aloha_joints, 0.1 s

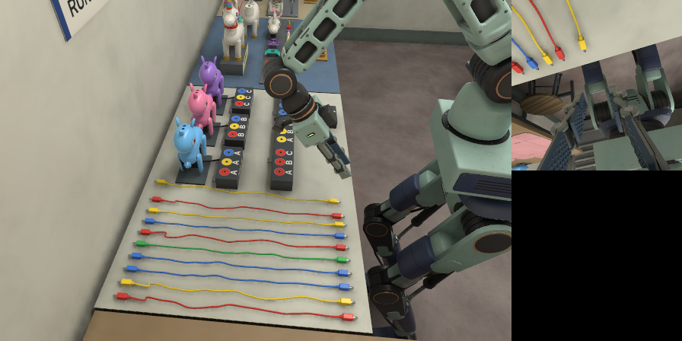R joints -9 38 9 105 2 73 12, 331 122 137, -59 -5 -81, 8 -100 1, 34. Torso joints 381. Base. Camera 419 800 749, 13 -70 -70, -98 -19 1
[-0.163, 0.662, 0.157, 1.836, 0.040, 1.271, 0.217, 0.24, 0.381, 0.000, 0.000, 0.000]

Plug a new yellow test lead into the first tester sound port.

[-0.236, 0.830, 0.186, 1.684, 0.079, 1.339, 0.277, 0.24, 0.381, 0.000, 0.000, 0.000]
